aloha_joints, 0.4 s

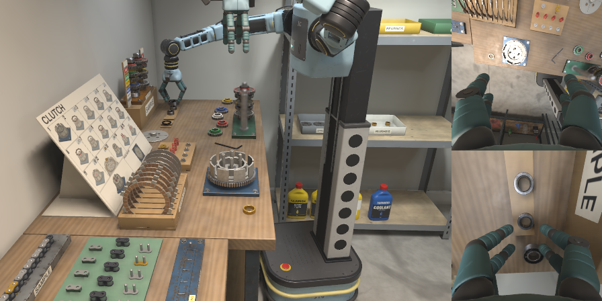R joints 80 32 -93 58 87 -79 38, 596 -250 51, 0 0 -100, 98 -20 0, 40, tips 19 -28 131, 19 28 131, -19 28 131, -19 -28 131. L joints 145 69 -114 96 -68 115 -62, 404 380 387, 0 0 -100, 0 -100 0, 112, tips 19 66 131, 19 -66 131, -19 -66 131, -19 66 131. Torso joints 766. Base. Camera 545 1430 561, -10 -90 -42, -99 11 0
[2.528, 1.206, -1.989, 1.678, -1.186, 2.016, -1.082, 1.00, 0.019, 0.066, 0.131, 0.019, -0.066, 0.131, -0.019, -0.066, 0.131, -0.019, 0.066, 0.131, 1.402, 0.560, -1.618, 1.011, 1.519, -1.376, 0.661, 0.36, 0.019, -0.028, 0.131, 0.019, 0.028, 0.131, -0.019, 0.028, 0.131, -0.019, -0.028, 0.131, 0.766, 0.000, 0.000, 0.000]

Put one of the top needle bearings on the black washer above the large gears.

[2.528, 1.206, -1.989, 1.678, -1.186, 2.016, -1.082, 1.00, 0.019, 0.066, 0.131, 0.019, -0.066, 0.131, -0.019, -0.066, 0.131, -0.019, 0.066, 0.131, 1.389, 0.555, -1.620, 1.007, 1.514, -1.362, 0.663, 0.36, 0.019, -0.028, 0.131, 0.019, 0.028, 0.131, -0.019, 0.029, 0.131, -0.019, -0.028, 0.131, 0.766, 0.000, 0.000, 0.000]
